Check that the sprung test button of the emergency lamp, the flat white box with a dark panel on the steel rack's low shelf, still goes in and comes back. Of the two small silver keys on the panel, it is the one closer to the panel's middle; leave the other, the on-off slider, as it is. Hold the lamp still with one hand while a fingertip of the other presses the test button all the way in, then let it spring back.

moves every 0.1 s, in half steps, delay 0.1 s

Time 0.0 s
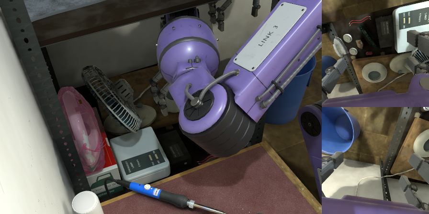C542 R549650519500600500407500463128e634591518 L503662438500600500407500463128e513599354

hold
R500508500e500494508 L500506500e494496500
R500524500e499492523 L500522500e483496499
R500540500e499502532 L500538500e477502501
R500544500e499514530 L500544500e475508501
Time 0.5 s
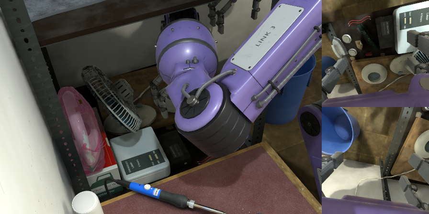C542 R549656519500600500407500463128e633591522 L503667438500600500407500463128e510599354

R500538500e498516528 L500540500e478508503
R501528502e499512523 L500530500e480502502
Re498498515 L500514500e482488501
Le489486504
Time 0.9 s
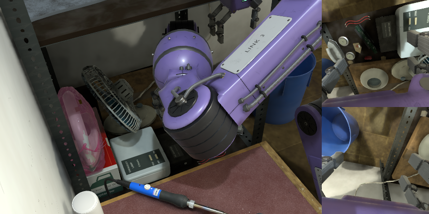C542 R549662519500600500407500463128e633593527 L503673438500600500407500463128e506600354

hold
hold
hold
R484514474494498508460 L504506493502508506460
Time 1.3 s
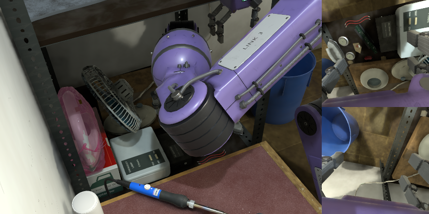C542 R549662519500600500407500463128e633592527 L503673438500600500407500463128e505598354

R469530447486498517460 L507512483504518511460
R458542425482498522460 L507516475503524518460
R449544417480498525500 L502516472504528520500
R445542410481496527500 L498514471504530520500
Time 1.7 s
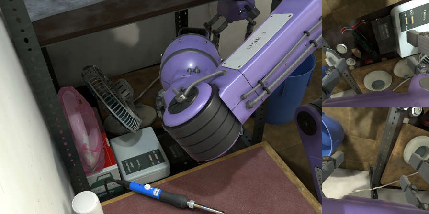C542 R541670504486598488409482462121e633602523 L504676433488599503403489479118e508595349

R443536411481498527460 L491512471501530518460
R440528407482498522460 L489510470501530518460
R436522409483498520460 L485508471501528516460
R436516409485498519460 L482504468499528517460
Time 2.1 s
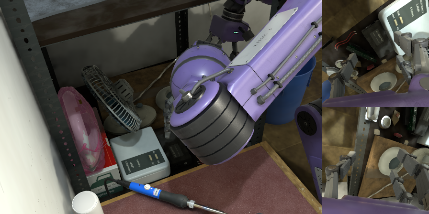C542 R529676487472593476414464464083e631610517 L502678427477597508403477499088e510591344

R436514409485498519460 L479502467497530518460
R436510407485498519460 L476500463497530518500
R436510407484498517461 L473498460496528516500
R435514411484500517500 L469496455496528516500
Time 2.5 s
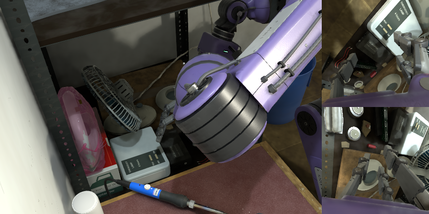C542 R513679464459583463421447469007e621619504 L496678419466593513410464523081e512580337

R436518415482500516500 L466492452495530516460
R444518427481498514500 L465488454492526515460
R455516443485496511500 L465486461491520511460
R469512461487496506500 L470484470492514507471
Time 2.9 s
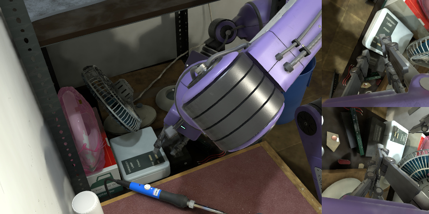C542 R501683448452574452427436475000e613624492 L489676409460590515420457542012e514568333

R479506473489496504500 L478484477491510505500
R490502486 L488490489
R497500497498498501500
hold
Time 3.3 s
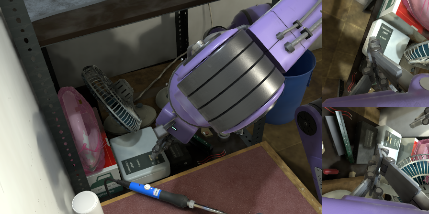C542 R499683445452570448429434477000e610624488 L486674406459590514423457548000e513563333

R500500500
hold
hold
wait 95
R476508476500502506500 L479512506
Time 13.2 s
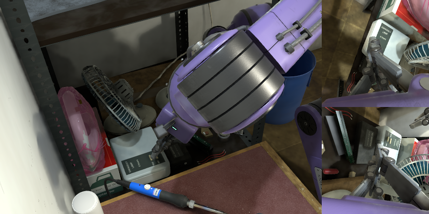C542 R499683445452570447429434477000e610624488 L486674406459590514423457547000e513563333

R452516452499502511500 L456528513
R444526440498502515500 L449542518
R446530446500504519500 L453544518
R460528460499506517500 L466542512
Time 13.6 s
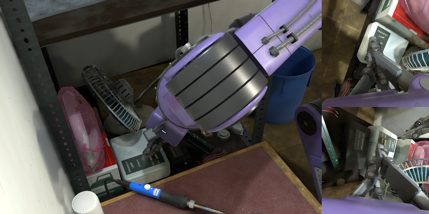C542 R490686437447566447433429478000e605625479 L478679408459590514423457547000e509567338

R476524476500504513500 L479536506
R489520491 L492526502
R496516495 L498520501
R500514500 L500518500
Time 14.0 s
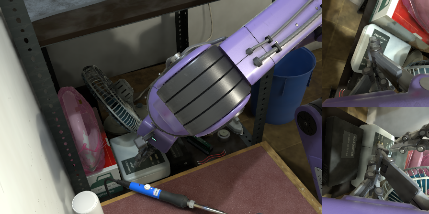C542 R484692430440561448440423480000e601626469 L473687410459590514423457547000e506573342

R500514500 L502516499
R500510500
hold
hold
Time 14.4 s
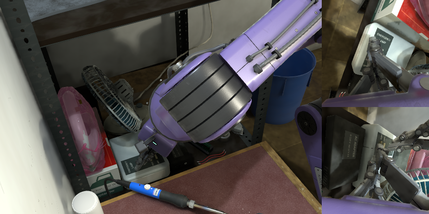C542 R484694430439560448440422480000e600626467 L473690410458590514423457547000e507576342

hold
R502508501498500499500
hold
hold
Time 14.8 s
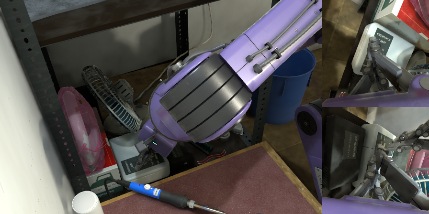C542 R484694430439559448441422480000e601626467 L473690410459590514423457547000e507576342

hold
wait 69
L498508501
L496516501
L500520500
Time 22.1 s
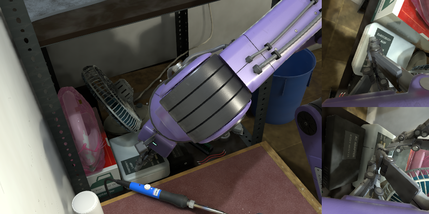C542 R484694430439559448441422480000e601626467 L473692410459590514423457547000e507578342

L503522497
L506526494
L510532491
L513540488
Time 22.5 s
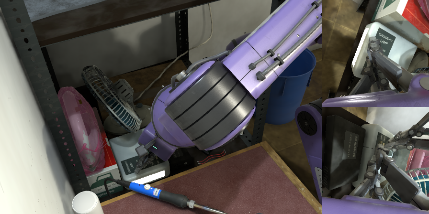C542 R484694430438559448441422480000e600626467 L473693410458589516424455546000e509580341

L515548487
L515548487
R498504501500500500500 L498506501499500498510
L496504501498500499505
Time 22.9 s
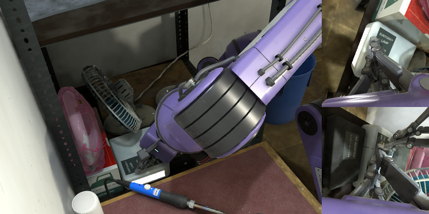C542 R484694430438559448441422480000e600626467 L474694410457588519424453545000e511581339

hold
hold
hold
L500508500
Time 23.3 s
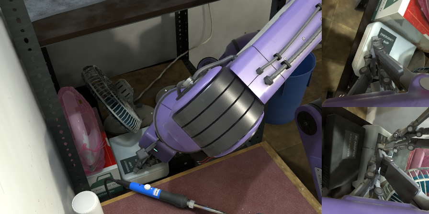C542 R484694430438559448442421480000e601626467 L473693410457588519424454545000e510580339

hold
hold
hold
hold
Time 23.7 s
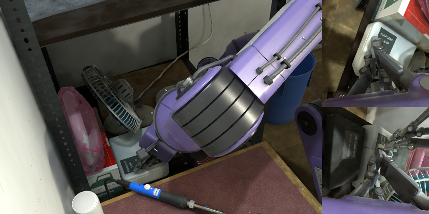C542 R484694430438559448442421480000e601626467 L473693410457588519424454545000e510580339

hold
hold
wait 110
L495506504
L493504504
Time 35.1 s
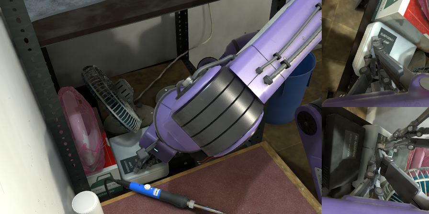C542 R484694430438559448442421480000e601626467 L473693410457589519424454545000e510580339

L495510504
L500518500
L503524497
L506528494
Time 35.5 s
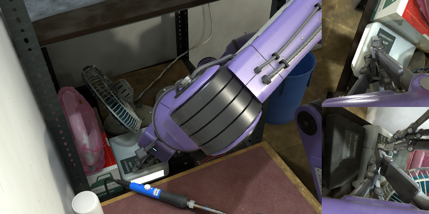C542 R484694430438559448441421480000e600626467 L473693410457588519424453545000e510581339

L506532492
L506536492
L496504501498500501500
hold
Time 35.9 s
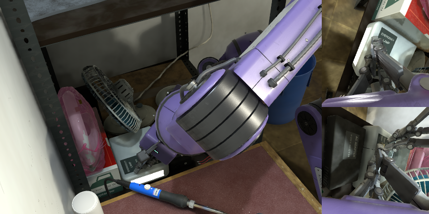C542 R484694430438559448441421480000e601626467 L473694410457588520424453544000e512581338

hold
hold
hold
hold
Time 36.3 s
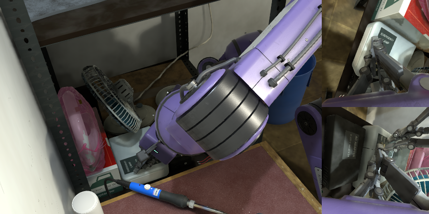C542 R484694430438559448441421480000e601626467 L473693410457588520424452544000e512581338

hold
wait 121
L497498503489502499500
L495488506479506498500
L491486511472510498500
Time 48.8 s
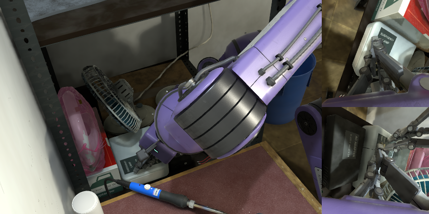C542 R484694430438559448441421480000e601626467 L473693410457589518424454546000e510579339

L490488509472510498500
L493498504480506498500
L499508502
L501514498
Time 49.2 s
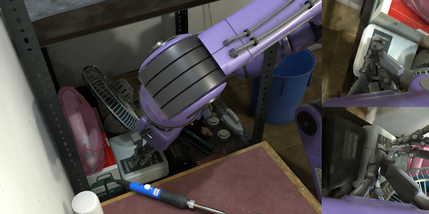C542 R484694430438559448441421480000e601626467 L471691412459591504427465558000e499574351

L504516499
L503522497
L505524496
L505524496
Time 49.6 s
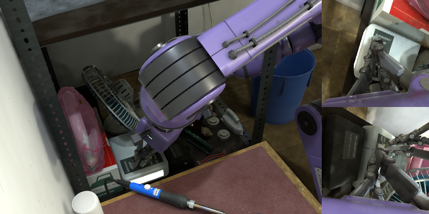C542 R484694430438559448441421480000e601626467 L471692412459591506427464558000e500575350

hold
L505524496496500499500
hold
hold
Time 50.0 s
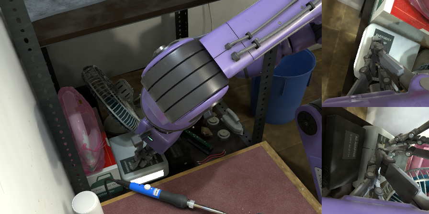C542 R484694430438559448441421480000e601626467 L472692411458591507427462557001e501576349

hold
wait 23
L502514499
L501506502
L499498502
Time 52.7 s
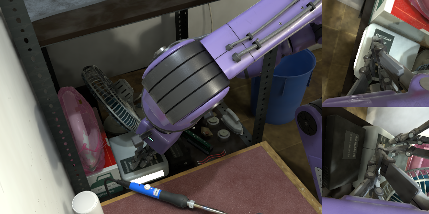C542 R484694430438559448441421480000e601626467 L472692412459591506427463557000e500575350

L500486500
L506462492
L513442481
L515442474
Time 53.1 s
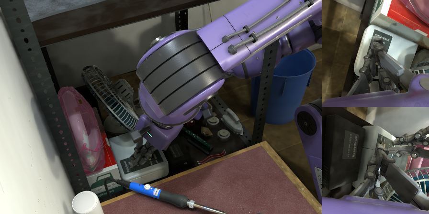C542 R484694430438559448441421480000e601627467 L472688411459591505427464558000e499571350

L513454475
L507474483
hold
hold
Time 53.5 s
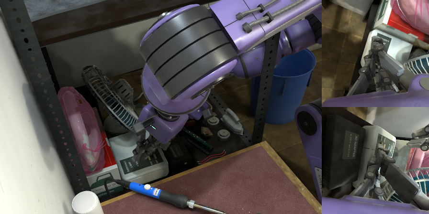C542 R484694430438559448441421480000e601626467 L475678406459591504427464558000e502561345

hold
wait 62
R515478514500500500540 L505488490500500500540
R533452525500500500540 L513476479500500500540
R551438537500500500540 L520470469500500500540
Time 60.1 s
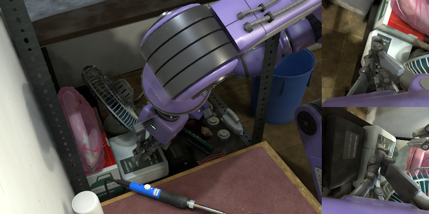C542 R485692431438559449441422480000e603627470 L475677405459591504427465558000e503560344

R560440540498500499540 L522472464500500500540
R562450544498498501540 L522476462500500500540
R556460539498498501540 L520482464500500500540
R545474532498500501540 L518490471500500500540
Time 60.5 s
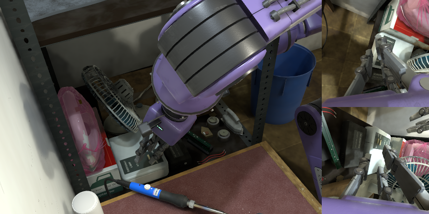C542 R499679441438560449441422480043e621630491 L480670397459591504427465558032e511552336

R532484524500500500540 L513494479500500500540
R516492512500498500540 L507498489500500500540
R505496503498498501540 L501500496500500500540
R500500500498500501529 L500500500500500500540
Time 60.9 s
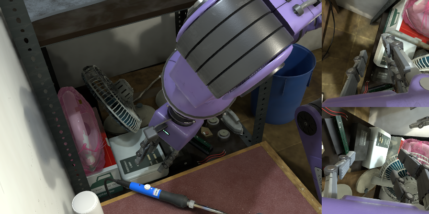C542 R505676445438559448441422480105e625630494 L483669393459591505427464558040e514551333

R501502502500500500500 L500500500500500500540
R500500500 L500500500500500500540
L498500501500500500540
L498500501500500500540
